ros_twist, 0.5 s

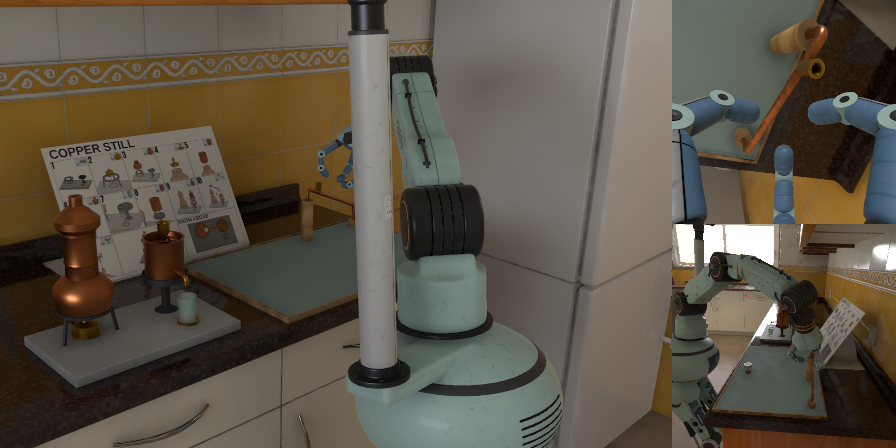R 558 -336 139, 22 38 -90, 97 -10 20, 45, tips 0 -31 133, 26 15 133, -27 15 133. Base. Camera -725 958 630, 67 -68 -31, -70 -71 3

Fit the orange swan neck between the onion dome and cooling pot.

twist: {linear: {x: 0.011, y: 0.011, z: -0.038}, angular: {x: 0.02, y: 0.02, z: 0.02}}
gripper: {position: 0.036}
thumb: {thumb_x: 0.000, thumb_y: 0.009, thumb_z: -0.001}
index: {index_x: -0.008, index_y: -0.007, index_z: 0.000}
middle: {middle_x: 0.008, middle_y: -0.005, middle_z: 0.000}
cmd_vel: {linear: {x: 0.000, y: 0.000}, angular: {z: 0.000}}
